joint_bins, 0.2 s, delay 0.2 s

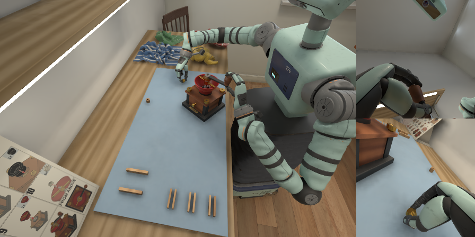R joints 44 65 -24 113 104 -77 37, 497 -200 31, -17 22 -96, 82 58 -1, 6, tips 13 26 104, 13 52 105, 6 37 53. L joints 16 33 -15 139 134 -23 -66, 361 47 202, 30 -95 -8, -7 7 -100, 34, tips 13 -13 104, 20 -58 105, 5 -63 106. Torso joints 180. Camera 598 555 594, -6 -65 -76, -100 9 0

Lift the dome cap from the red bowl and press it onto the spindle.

124 122 132 111 156 127 115 0 128 128 128 128 128 128 128 128 128 128 128 128 128 128 128 128 62 128 128 128 128 128 128 128 128 128 128
